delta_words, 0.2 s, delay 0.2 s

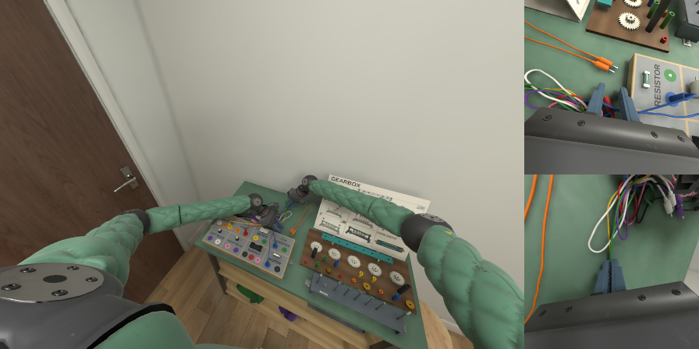R 153 807 689, -50 87 -3, -87 -50 2, 3. L 97 805 532, 65 70 -30, -41 0 -91, 25. Camera 827, 0 63 78, 100 0 0

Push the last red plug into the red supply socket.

R right 1 close 3 L left 14 down 7 away 7 tipaway 0
